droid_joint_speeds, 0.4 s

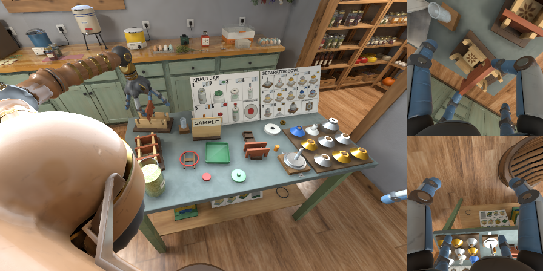R joints 63 78 -68 117 89 -115 -38, 584 -344 231, 0 0 -100, 0 100 0, 195, tips 0 -110 179, 109 0 179, 0 109 179, -109 0 179. L joints 95 93 -91 87 97 -80 26, 534 781 154, 17 -4 -98, -81 -58 -11, 105, tips 0 62 178, 116 0 177, 0 -63 178, -124 0 174. Torso joints 299. Base. Head 37 44. Camera 101 52 687, 57 44 -70, 61 -79 0

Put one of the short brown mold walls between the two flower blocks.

[0.00, 0.00, 0.00, 0.00, 0.00, 0.00, 0.00, 0.00, 0.000, 0.000, 0.000, 0.000, 0.000, 0.000, 0.000, 0.000, 0.000, 0.000, 0.000, 0.000, 0.00, -0.02, -0.01, 0.00, -0.02, 0.01, 0.01, 0.53, 0.000, 0.000, 0.000, 0.000, 0.000, 0.000, 0.000, 0.000, 0.000, 0.000, 0.000, 0.000, 0.000, 0.000, 0.000, 0.000, 0.00, 0.00]
